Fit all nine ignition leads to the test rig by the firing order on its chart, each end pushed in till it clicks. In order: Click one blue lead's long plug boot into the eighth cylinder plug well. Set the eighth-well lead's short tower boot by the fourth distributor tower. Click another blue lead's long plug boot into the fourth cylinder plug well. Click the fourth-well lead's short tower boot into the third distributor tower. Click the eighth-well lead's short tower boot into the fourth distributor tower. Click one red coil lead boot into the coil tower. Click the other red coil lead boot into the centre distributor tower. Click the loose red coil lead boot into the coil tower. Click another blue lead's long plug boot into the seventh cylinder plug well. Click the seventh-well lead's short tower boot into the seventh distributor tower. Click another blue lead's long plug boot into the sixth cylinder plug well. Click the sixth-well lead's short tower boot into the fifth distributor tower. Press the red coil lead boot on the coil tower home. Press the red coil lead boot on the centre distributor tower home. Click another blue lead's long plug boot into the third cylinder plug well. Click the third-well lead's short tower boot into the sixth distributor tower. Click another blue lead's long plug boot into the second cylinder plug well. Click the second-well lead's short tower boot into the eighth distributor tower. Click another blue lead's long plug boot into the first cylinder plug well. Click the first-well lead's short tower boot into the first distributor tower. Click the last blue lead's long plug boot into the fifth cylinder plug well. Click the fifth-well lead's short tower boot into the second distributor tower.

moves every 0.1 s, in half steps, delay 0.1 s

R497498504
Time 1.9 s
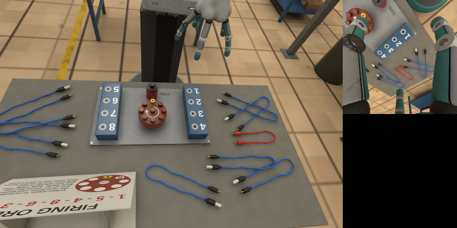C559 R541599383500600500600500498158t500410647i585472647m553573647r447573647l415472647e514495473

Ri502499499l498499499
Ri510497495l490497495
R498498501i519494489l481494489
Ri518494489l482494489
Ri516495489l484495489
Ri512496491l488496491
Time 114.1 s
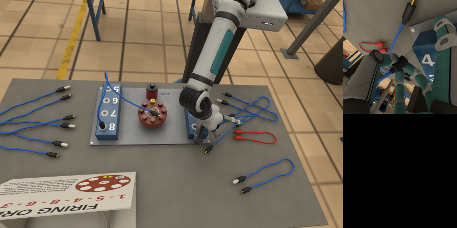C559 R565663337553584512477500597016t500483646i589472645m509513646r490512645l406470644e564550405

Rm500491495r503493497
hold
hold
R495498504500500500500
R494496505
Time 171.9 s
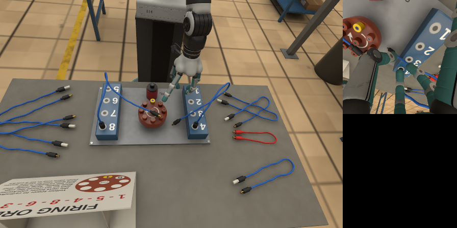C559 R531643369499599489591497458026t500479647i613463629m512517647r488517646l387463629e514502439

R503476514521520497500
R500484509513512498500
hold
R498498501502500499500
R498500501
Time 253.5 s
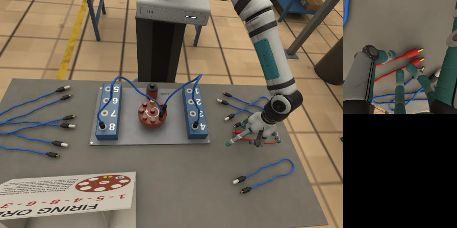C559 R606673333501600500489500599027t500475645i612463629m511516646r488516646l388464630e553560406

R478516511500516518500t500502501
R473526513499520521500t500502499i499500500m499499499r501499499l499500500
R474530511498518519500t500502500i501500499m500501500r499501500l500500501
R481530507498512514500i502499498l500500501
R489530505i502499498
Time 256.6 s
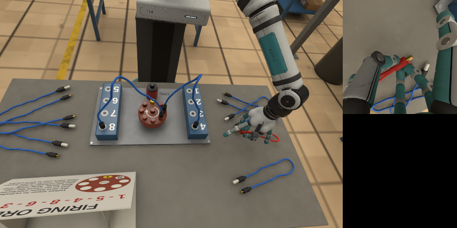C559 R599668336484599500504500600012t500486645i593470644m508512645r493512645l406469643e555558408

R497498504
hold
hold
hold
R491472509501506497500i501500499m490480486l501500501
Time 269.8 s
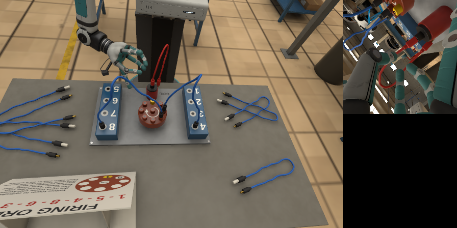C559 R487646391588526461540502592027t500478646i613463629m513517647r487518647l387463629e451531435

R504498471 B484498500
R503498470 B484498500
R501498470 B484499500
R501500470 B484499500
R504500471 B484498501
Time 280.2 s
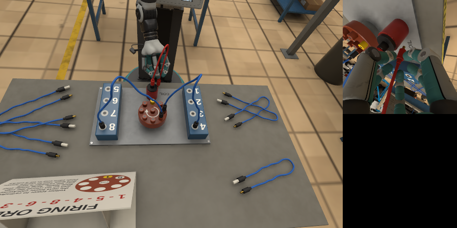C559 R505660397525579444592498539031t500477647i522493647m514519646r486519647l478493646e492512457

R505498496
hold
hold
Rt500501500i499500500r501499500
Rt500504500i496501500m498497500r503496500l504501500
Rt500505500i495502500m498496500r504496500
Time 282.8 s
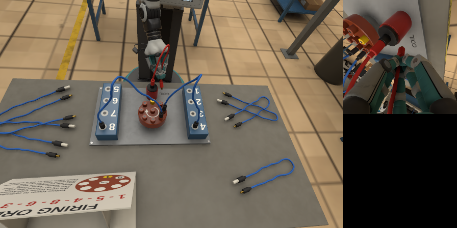C559 R508657396524579444593499538002t500489650i508496645m506506651r495507651l491496651e496509460

R512482492513520505500
R512480488515526504500
R512478488519530502500
R513478485521534498500
R513476480522542496500
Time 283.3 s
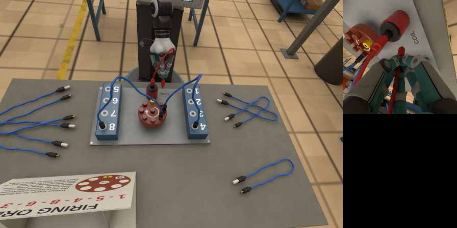C559 R511652393509588454599497513002t500489650i508496645m506506651r496507651l491496651e503505466

R510474475522550496500
R510474471525556497500
R508474467527560496500
R507478468527560491500
R504482471523554489500
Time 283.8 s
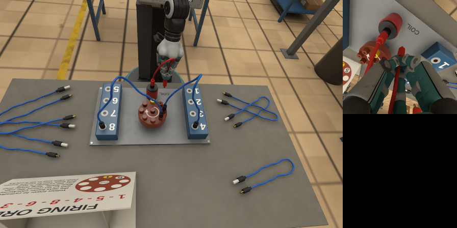C559 R514646385495597476591495459002t500490650i508496645m507506651r496507651l491497651e508506464

R500488482515534490500r514479486
R497492495507512496500
R496496502502502499500
hold
hold
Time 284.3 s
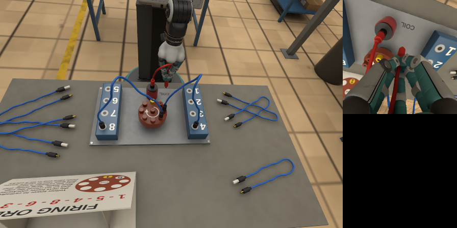C559 R514644382495599484583495445002t500490650i508496645m507506651r496507651l491497651e507508462

R493482490500516500500
R486464476502534499500
R476462456504548500500
R471472441506558499500
R467484429504562500500
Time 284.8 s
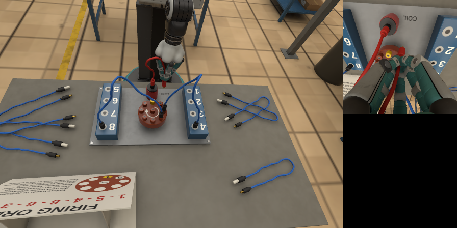C559 R510638373491599489559497420002t500490650i508496645m507506651r496507651l491497651e507511458

R467494427504560503500
R470498426502558504500
R476500427500556504500
R482504444500546504500
R489510463500532504500
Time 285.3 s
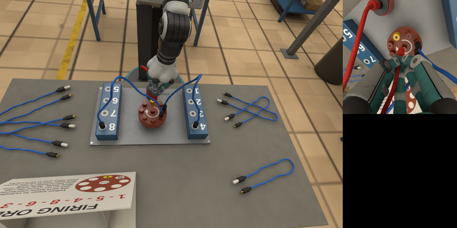C559 R503638354485599498510500401002t500490650i508496645m507505651r496507651l491497651e506525443

R492518479499516503500
R496522491
R496512497
R498502501
hold
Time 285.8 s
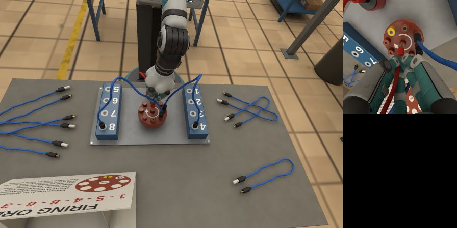C559 R502642351484599498503499400002t500490650i508496645m507505651r496507651l491497651e506529440

hold
R497502504
R497506504
R497506504
R499504503
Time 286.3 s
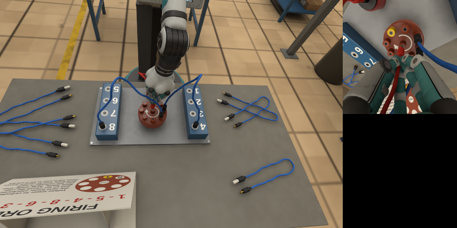C559 R502644351484599498503499400002t500490650i508496645m507505651r496507651l491497651e506530440

R499504503
R498504501
R496502502
hold
hold
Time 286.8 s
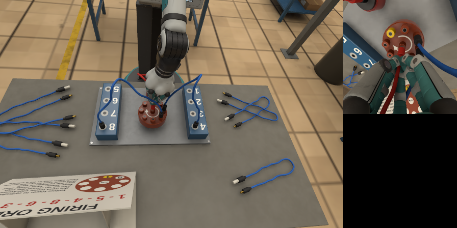C559 R502645351484599499503499400002t500490650i508496645m507505651r496507651l491497651e506530439

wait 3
Rt500517491i490505494m486485490r512482489l521507489
Rt500516492i493504496m488487492r510485491l518506491
R498504501t500514493i495504497m489489493r508486492l516505492
R498508501t500514493i496504497m490491494r508488493l514505493
R497510504t500513494i497503498r507489494l513505494
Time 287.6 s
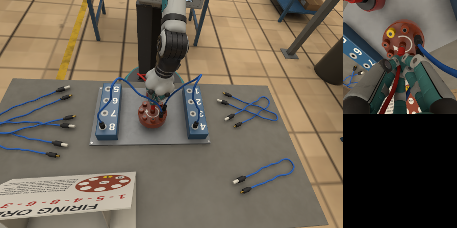C559 R502646351484599498503499400003t500489651i508495646m507505651r496507651l492497651e506531439

R497512504m491492495
R497514504t500512494i498503498m491493495r506489494l512504494
R497514504i498503499m492493495r506490495l511504495
Rt500511494
Rm492494496
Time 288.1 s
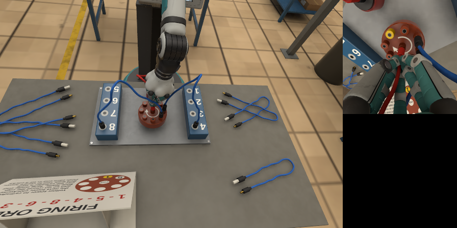C559 R502647351484599498503499400002t500489651i509494646m507504650r496507651l491496651e506531438

hold
hold
Rt500515492i493505496m489489493r509486492l516506492
R496510506t500521488i486507490m483482487r514479486l525509486
R495512504t500526484i480509485m479476480r519473479l532511479
R497516504
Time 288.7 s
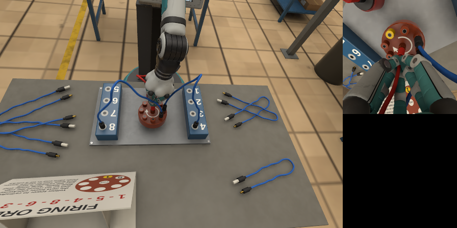C559 R502647351484599498503499400001t500489651i508494645m506504650r496506651l492496651e506531438

R498518505
R498518505
hold
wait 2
Rt500523486i484509488m481480484r516477483l529511482
Rt500507494i496505495m492494493r506491492l512505491
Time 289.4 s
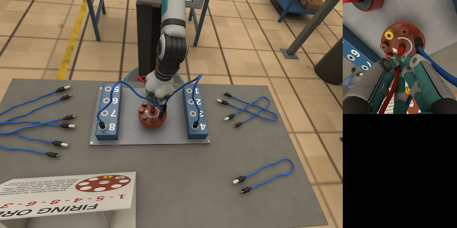C559 R502649351484599498503499400001t500488651i507494645m506503650r496506651l492496651e506532438

Rt500493496i511500500m504512499r494508497l492499496
Rt500487497i516498502m505513496r490513498l484496497
Rt500484498i518497503m511521498r486519498l479494497
R497502504t500491499i510498502m511518496r491512498l484495496
Rt500498500i504499501m510514498r497504499l495499499
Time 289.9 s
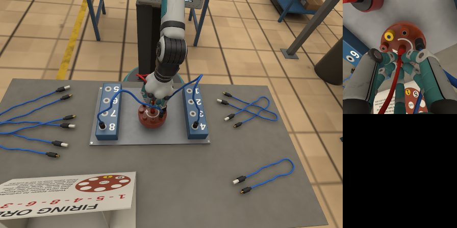C559 R501650351484599499503499400030t500475647i522493646m511516646r486519647l476492647e506533438

Rm507511498l501501500
Ri499500500m506509501l503501501
R501498497500502500500i499500500m505507503
R501490497m505506504
R502476499m504506505
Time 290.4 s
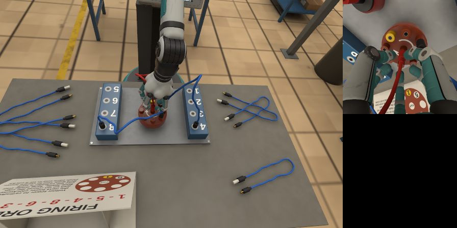C559 R501650352483599499503499400036t500475647i524492647m516522643r485521647l476492646e506533438

R502460499m503506505
R503446501m502505504
R504438505m500503503
R503426505m499501502
R500418509m498499501
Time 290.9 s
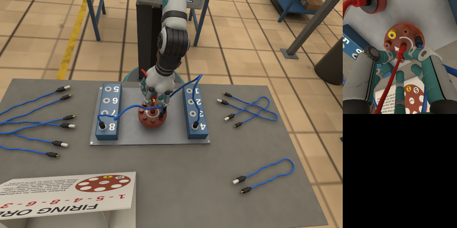C559 R502640352484599499502499400039t500475647i524492647m519527648r485520647l476492646e506526443

R499426512m497495499
R494418514m497494498l500500501
R485406519l499499501
R466408526505494502500
R437422531508488503500m499498499l497497501
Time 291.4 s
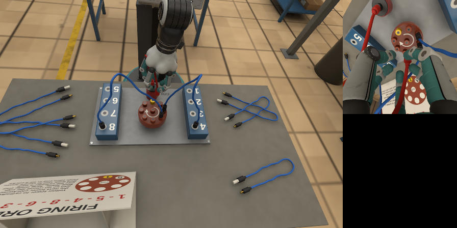C559 R502626358485599496501496400035t500475647i524492647m516522647r485520647l479495646e505517451

R411438532510484502500l496496501
R401488544513484498500
R395512545508484498500l500499500
R395514545505484497500l501500500
R396512547504486498500
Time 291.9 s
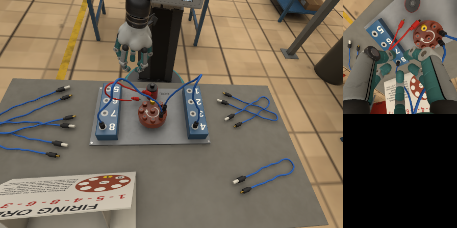C559 R476618369488599498515499401034t500475647i524492647m515520647r485520647l476492647e493509461

R396510547504486498500
R409508542503488496500
R429508533501490497500
R456504519500494500500
R482500509
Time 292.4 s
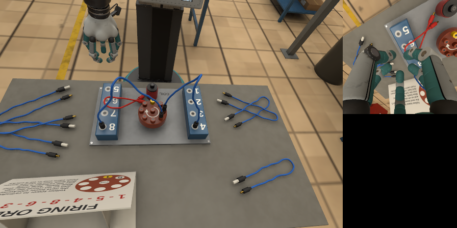C559 R452621379491600498526501403034t500475647i524492647m515520647r485520647l477492647e485508464

hold
hold
hold
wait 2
R502498504
hold
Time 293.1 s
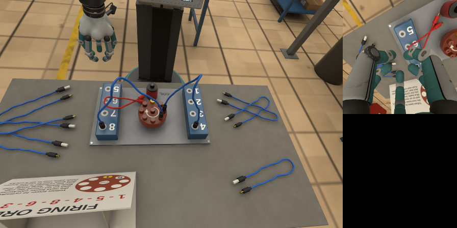C559 R451621379491600498526501403034t500475647i524492647m515520647r485520647l477492647e485508465

hold
hold
R510524488505502493500t500502499i497501499m498498499r501498499l503502499
R520552477508506485500t500506498i492503497m495494497r505493497l508503497
R523572469510512480500t500502499i498501499m499498499r501498499l503501499
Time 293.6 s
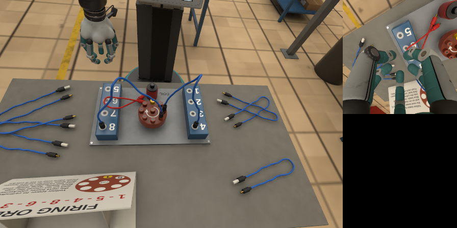C559 R454627377496600502524503403029t500477646i521493646m513518646r487518646l479493646e484512459

R523578469509514478500t500500501i501500501m501501501r499501501l498500501
R517582472508518476500t500498501
R512580474507520474500i502499501l497499501
R504574480507520474500
R497566486506520475500
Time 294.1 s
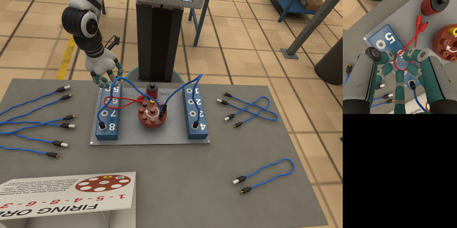C559 R459649369520597510509509401031t500477647i522493647m514519646r486519647l478493647e476531443

R491554491505520478500
R491542495503516483500
R493522499502510490500
hold
hold
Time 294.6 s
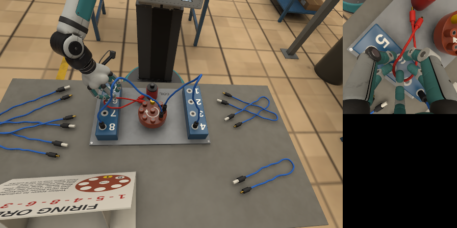C559 R458658367534593510498512401031t500477647i522493647m514519646r486519647l477493647e470542439

hold
R498508501
R496518500
R493520499
R493520499
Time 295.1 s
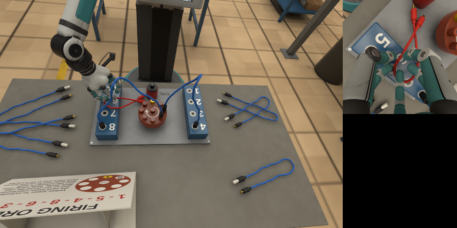C559 R457662367534594510498512401031t500477647i522493647m514519646r486519647l477493647e469544438

R494520501
R494518501
R496510500
R498502501
hold
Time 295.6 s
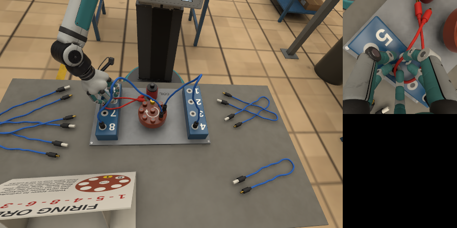C559 R456666367534594510498512401031t500477647i522493647m514519646r486519647l477493647e468548437

hold
hold
hold
hold
hold
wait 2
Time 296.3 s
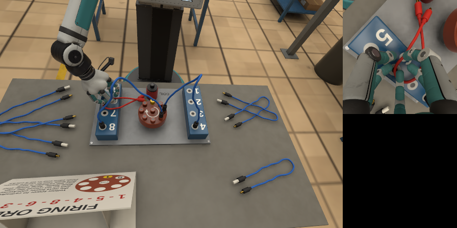C559 R456666367534594510498511401031t500477647i522493647m514519646r486519647l477493647e468547437

hold
hold
R501486502499498503500
R504476503498496505500
R506478504493490512500
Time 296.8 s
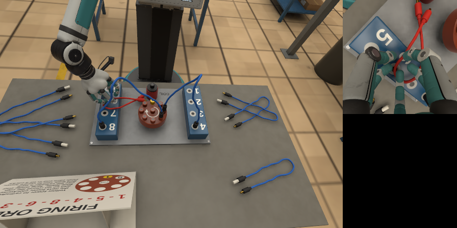C559 R456664366532594510499511401031t500477647i522493647m514519646r486519647l477493647e468547437

R509486505490484520500
R511488504488480526500
R509488505486478527500
R509490505486478527500
R509490505489480528500
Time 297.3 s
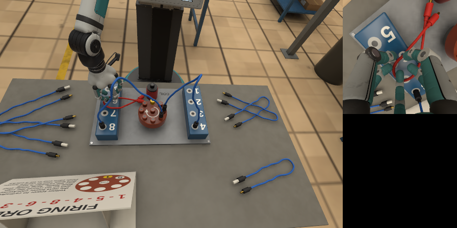C559 R457661367509600502516501401031t500477647i522493647m514519646r486519647l477493647e477533441

R509490505488482526500
R509490505489484523500
R506494504494490514500
hold
hold
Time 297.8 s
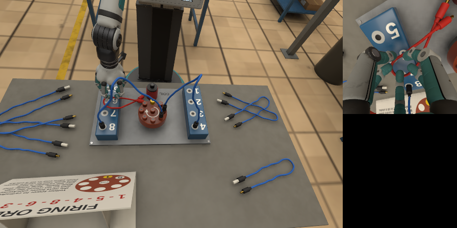C559 R459659367492600495528497404031t500477647i522493647m514519646r486519647l477493647e483528443

hold
R494500501503484492500t500502500i499501500m499499500r501499500l502501500
R491500500505470484500t500504499i495502498m497496498r503495498l506502498
R488502499507464479500t500501500i499501500m499499500r501499500l502501500
R488504497507460479500
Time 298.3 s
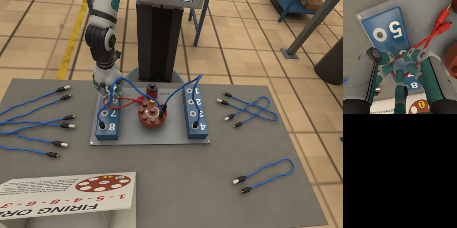C559 R457660367503600498545497411025t500479646i519494646m512517646r488517646l481494646e479531442

R488504497506460477500
R488504499507462479500
R493510499505470484500
R495516498504482489500
R498520501
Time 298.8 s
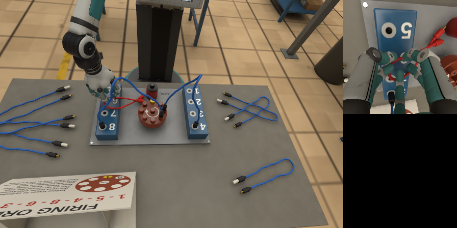C559 R455662366519598508569492428027t500478646i521494646m513517646r487518647l480494647e473540438

R499522503
R501514502
hold
Rl498499500
Rl498499501
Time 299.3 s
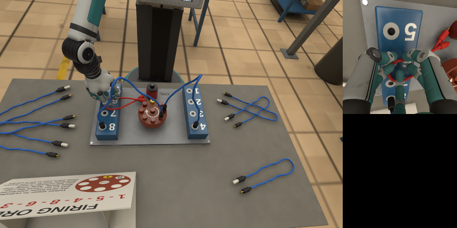C559 R455665366519598508569492428027t500478646i521494646m513517646r487518647l481494646e472542437

R501498502t500498500i502499500m501502500r499501500l495499501
R501488502t500495500i505498500m503505500r497504500l491497501
R501476502t500494500i506498500m504505500r496505500l489497501
R501468502r497504500l491497501
R499472503l497499500
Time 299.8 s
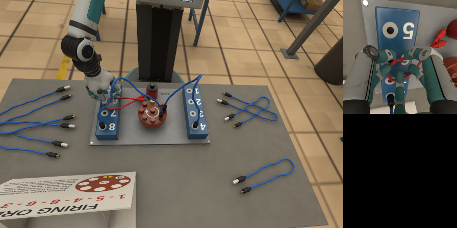C559 R455661366519598508569492428039t500472647i526492646m516522646r484522646l471491647e473540438

R499482503l502500500
Rl503501500
hold
hold
R502498504
R504498507 B502499500
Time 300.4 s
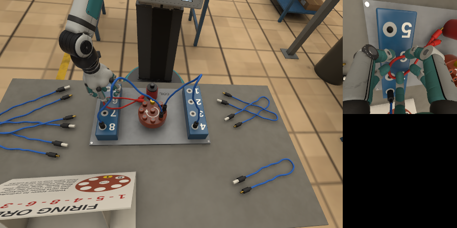C559 R455659366519598508569492428040t500472647i527492647m517523646r483523646l473491647e473539439

R505498511 B504498500
R506498513 B506496500
R508498516 B508495500
R510498520 B510495500
R513498522 B511494500
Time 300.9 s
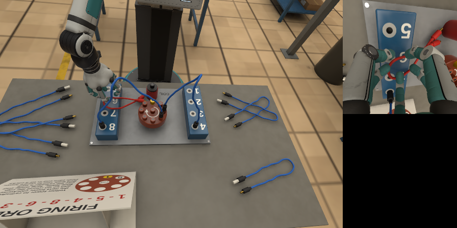C559 R455659366519598508569492428040t500472647i527492647m517523646r483523646l473491647e472535437

R517498525 B512493500
R515498526 B512493500
R514498529 B513493500
R514498529 B513492500
R514498529 B513492500
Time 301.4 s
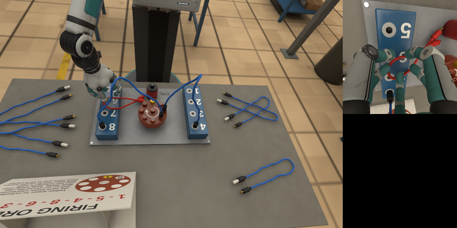C559 R455659366519598507569492428040t500472647i527492647m517523646r483523646l473491647e469530433

R513498527 B512493500
R514498524 B512494500
R513498522 B511494500
R510498520 B509495500
R508498516 B507496500
